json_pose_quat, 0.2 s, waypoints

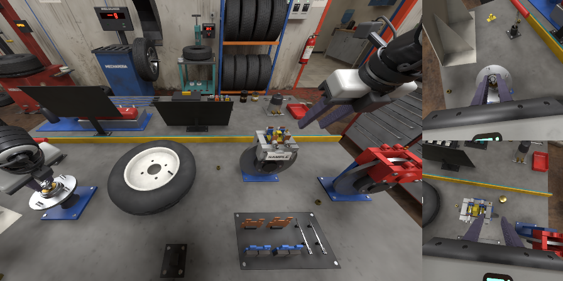R 479 -291 1129, 43 0 -91, 1 -100 0, 50. L 396 551 949, 14 54 -83, 97 -25 0, 23. Base. Head 0 43. Camera 153 0 1366, 73 0 -68, 0 -100 0
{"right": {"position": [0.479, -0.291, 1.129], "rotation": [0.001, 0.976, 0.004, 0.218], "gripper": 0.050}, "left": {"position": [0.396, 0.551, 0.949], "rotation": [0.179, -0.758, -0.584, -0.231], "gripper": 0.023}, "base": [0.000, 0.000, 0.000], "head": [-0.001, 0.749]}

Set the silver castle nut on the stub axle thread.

{"left": {"position": [0.396, 0.552, 0.947], "gripper": 0.000}}
